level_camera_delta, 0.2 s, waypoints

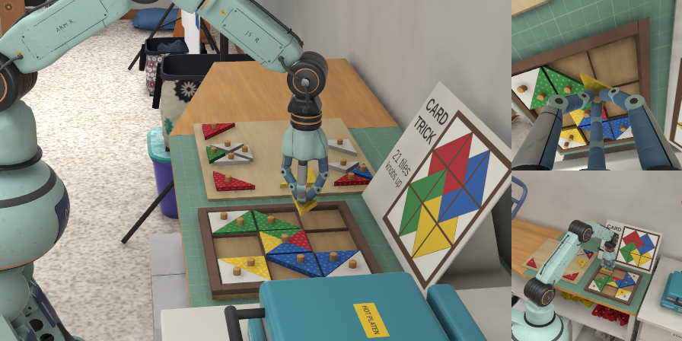R 107 758 1519, 0 100 0, 79 0 -62, 8, tips 0 -11 146, 11 6 146, -10 5 146. Base. Camera 842, 1 42 91, 100 -2 0

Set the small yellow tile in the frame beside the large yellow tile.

R481500438499500500492t500514493i480489488m518490488
